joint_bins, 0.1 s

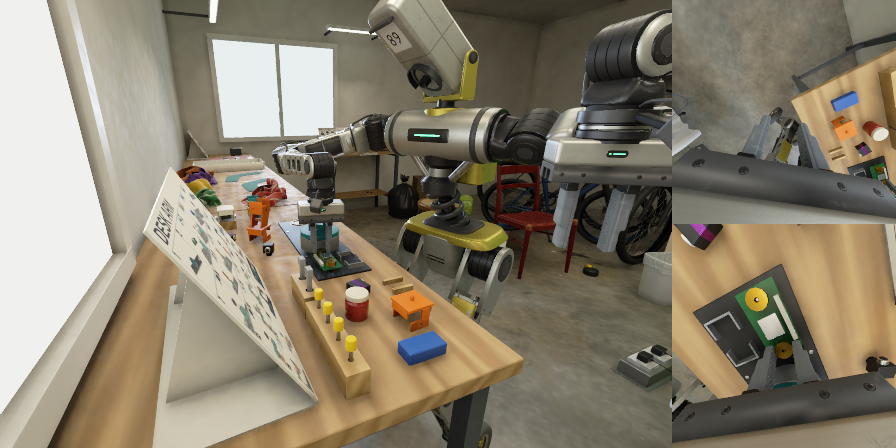R joints 70 40 -81 119 -106 94 18, 358 -120 42, 0 0 -100, 87 -50 0, 24. L joints 143 86 -125 117 -78 105 63, 329 391 210, 0 0 -100, 53 -85 0, 38. Torso joints 382. Base. Camera 796 471 352, -60 -73 -32, -77 64 -1

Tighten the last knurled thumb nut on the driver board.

127 128 128 128 128 128 135 0 128 128 128 128 128 128 128 88 128 128 128 128
